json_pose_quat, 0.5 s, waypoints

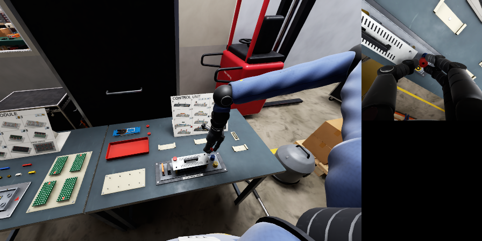R 545 -288 123, 1 -1 -100, 54 -84 1, 11, tips 0 -17 176, 15 17 177, -15 16 178. Base. Head -12 43. Camera 137 -24 776, 71 -14 -68, -20 -98 0
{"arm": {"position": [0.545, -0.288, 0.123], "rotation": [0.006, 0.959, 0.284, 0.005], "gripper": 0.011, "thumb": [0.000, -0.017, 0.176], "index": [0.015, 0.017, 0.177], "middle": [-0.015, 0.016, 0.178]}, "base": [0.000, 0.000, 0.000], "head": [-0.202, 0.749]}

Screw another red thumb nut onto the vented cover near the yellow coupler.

{"arm": {"position": [0.495, -0.251, 0.129], "rotation": [0.002, 0.845, 0.534, 0.000], "gripper": 0.000, "thumb": [0.000, -0.010, 0.174], "index": [0.015, 0.012, 0.176], "middle": [-0.015, 0.010, 0.176]}, "head": [-0.204, 0.750]}
